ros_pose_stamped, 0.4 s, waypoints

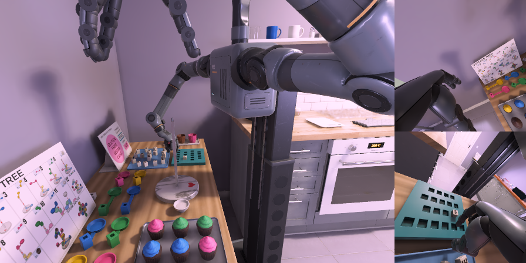R 300 -357 68, 0 0 -100, -75 66 0, 17, tips 16 23 124, 26 69 125, 6 44 75, -13 41 67. L 391 464 571, 0 0 -100, -100 0 0, 96, tips 17 13 122, 29 -106 123, 6 -107 125, -18 -107 121. Base. Camera 395 752 549, -21 -93 -31, -97 23 -3
right_pose: {position: {x: 0.2997, y: -0.3565, z: 0.0679}, orientation: {x: 0.414, y: -0.910, z: -0.001, w: 0.002}}
right_gripper: {position: 0.0169}
right_thumb: {thumb_x: 0.0164, thumb_y: 0.0229, thumb_z: 0.1236}
right_index: {index_x: 0.0255, index_y: 0.0688, index_z: 0.1248}
right_middle: {middle_x: 0.0056, middle_y: 0.0439, middle_z: 0.0746}
right_ring: {ring_x: -0.0131, ring_y: 0.0405, ring_z: 0.0666}
left_pose: {position: {x: 0.3908, y: 0.4636, z: 0.5710}, orientation: {x: -0.707, y: 0.707, z: 0.000, w: 0.000}}
left_gripper: {position: 0.0960}
left_thumb: {thumb_x: 0.0169, thumb_y: 0.0127, thumb_z: 0.1219}
left_index: {index_x: 0.0291, index_y: -0.1060, index_z: 0.1235}
left_middle: {middle_x: 0.0056, middle_y: -0.1069, middle_z: 0.1246}
left_ring: {ring_x: -0.0180, ring_y: -0.1070, ring_z: 0.1210}
base: {forward: 0.0000, left: 0.0000, turn_left: 0.000}

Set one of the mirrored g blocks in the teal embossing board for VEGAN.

right_pose: {position: {x: 0.3526, y: -0.3795, z: 0.0547}, orientation: {x: 0.334, y: -0.942, z: 0.000, w: 0.000}}
right_gripper: {position: 0.0173}
right_thumb: {thumb_x: 0.0171, thumb_y: 0.0226, thumb_z: 0.1235}
right_index: {index_x: 0.0259, index_y: 0.0684, index_z: 0.1247}
right_middle: {middle_x: 0.0056, middle_y: 0.0441, middle_z: 0.0744}
right_ring: {ring_x: -0.0132, ring_y: 0.0405, ring_z: 0.0667}
left_pose: {position: {x: 0.3911, y: 0.4637, z: 0.5709}, orientation: {x: -0.707, y: 0.707, z: 0.000, w: 0.000}}
